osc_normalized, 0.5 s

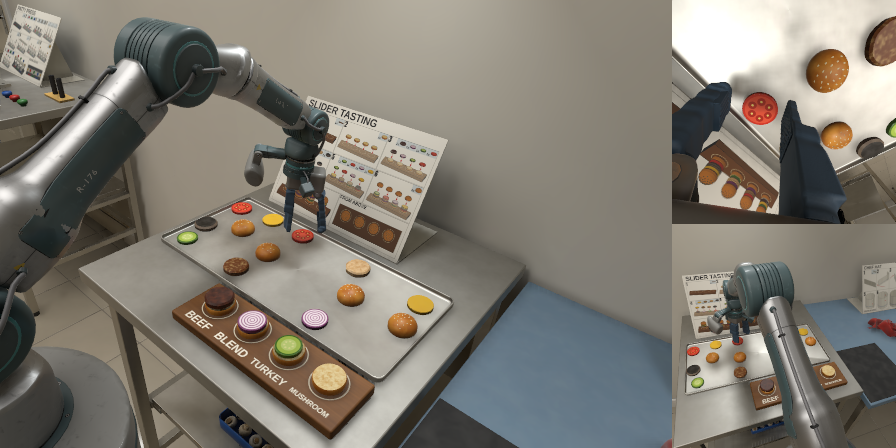R 622 -287 54, -2 10 -99, -10 99 11, 61. Base. Camera -321 -434 648, 85 4 -52, 8 -99 6

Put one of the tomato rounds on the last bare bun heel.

[0.002, 0.018, -0.157, 0.000, 0.000, 0.000, -0.35, 0.000, 0.000, 0.000]
